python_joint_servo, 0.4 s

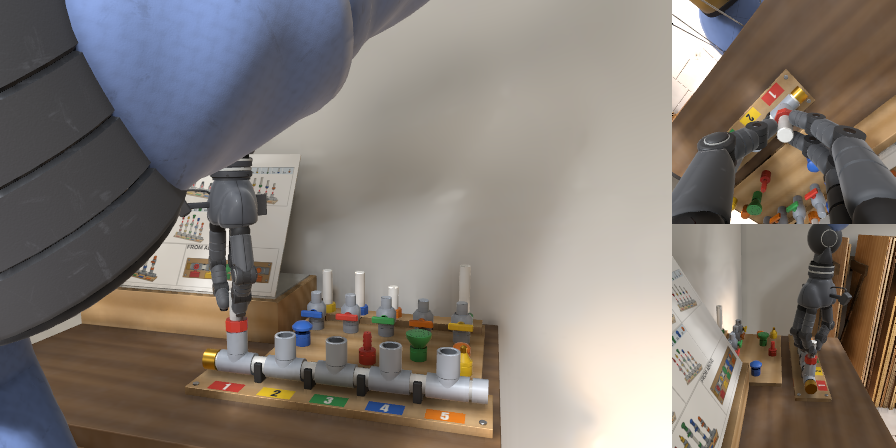R joints 123 17 -107 127 -65 20 145, 532 42 955, 0 0 -100, 57 82 0, 12, tips 0 -19 177, 15 15 178, -15 15 178. Torso joints 569. Camera -35 -471 1168, 85 51 -14, 51 -86 -1
arm.servo_j([2.147, 0.291, -1.870, 2.223, -1.143, 0.358, 2.527])
arm.gripper.move(0.012)
arm.move_thumb(0.000, -0.019, 0.177)
arm.move_index(0.015, 0.015, 0.178)
arm.move_middle(-0.015, 0.015, 0.178)
torso.move(0.569)

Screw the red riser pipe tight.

arm.servo_j([2.180, 0.286, -1.912, 2.222, -1.094, 0.365, 1.776])
arm.gripper.move(0.023)
arm.move_thumb(0.000, -0.024, 0.176)
arm.move_index(0.015, 0.022, 0.178)
arm.move_middle(-0.015, 0.022, 0.178)
